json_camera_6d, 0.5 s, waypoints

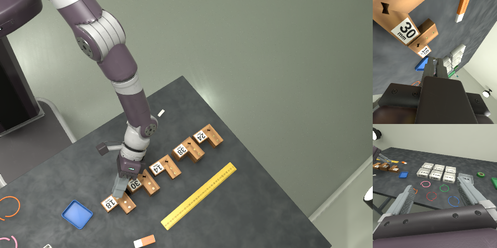R -727 120 786, 72 68 11, -48 62 -62, 94. L -198 195 1037, -36 88 31, 25 41 -88, 9. Camera 1131, 17 -41 -90
{"right": {"position": [-0.727, 0.120, 0.786], "rotation": [0.490, -0.391, -0.779, -0.484, 0.621, -0.617], "gripper": 0.094}, "left": {"position": [-0.198, 0.195, 1.037], "rotation": [0.900, 0.240, 0.364, 0.245, 0.411, -0.878], "gripper": 0.009}}

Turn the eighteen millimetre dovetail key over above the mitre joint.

{"right": {"position": [-0.727, 0.121, 0.786], "rotation": [0.489, -0.392, -0.779, -0.484, 0.620, -0.617], "gripper": 0.094}, "left": {"position": [-0.197, 0.192, 1.035], "rotation": [0.848, 0.475, -0.235, -0.403, 0.292, -0.867], "gripper": 0.000}}
